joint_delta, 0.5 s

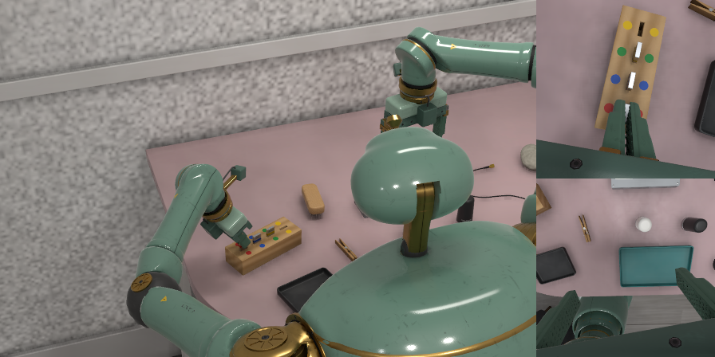R joints 158 46 -131 101 -89 104 -173, 508 -286 268, 0 0 -100, 0 -100 0, 110. L joints 87 15 -68 66 109 -90 -8, 650 20 64, 8 -44 -89, -98 -18 1, 4. Torso joints 191. Camera -591 619 1206, 72 -38 -58, -48 -88 -2

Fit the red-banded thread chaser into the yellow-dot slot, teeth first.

R500500500500500500499500 L549460504465531463532496
